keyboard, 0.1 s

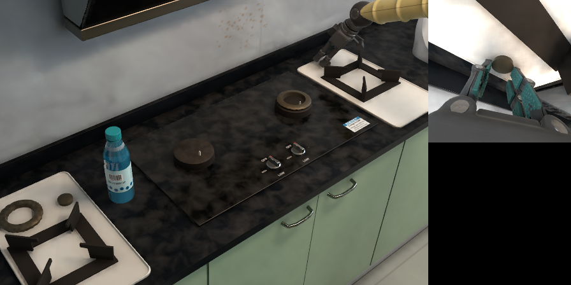R 409 1012 1784, -43 87 26, -52 0 -85, 40. Base. Camera 1040, 0 62 78, 100 0 0

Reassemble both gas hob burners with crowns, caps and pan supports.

> r6 s1 x13
